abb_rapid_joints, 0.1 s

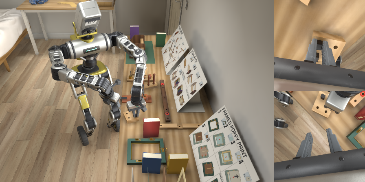R joints 99 12 -97 50 120 -86 -83, 555 -33 193, -13 33 -93, 87 49 6, 34. L joints 91 9 -109 48 105 -79 -151, 569 96 53, -6 0 -100, -15 -99 0, 13. Torso joints 356. Base. Camera 1411 -366 1068, -67 37 -65, 49 87 0
T_ROB_R: MoveAbsJ [99.2,11.8,-97.0,50.1,120.2,-85.7,-82.6], vmax, fine, tool0;
T_ROB_R: g_MoveTo 33.9;
T_ROB_L: MoveAbsJ [90.5,9.0,-109.5,48.3,105.4,-78.8,-151.3], vmax, fine, tool0;
T_ROB_L: g_MoveTo 13.0;
Set_torso [356.4];
Set_base [0.0,0.0,0.0];

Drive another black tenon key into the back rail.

T_ROB_L: g_MoveTo 0.0;
Set_base [-0.2,0.0,0.0];
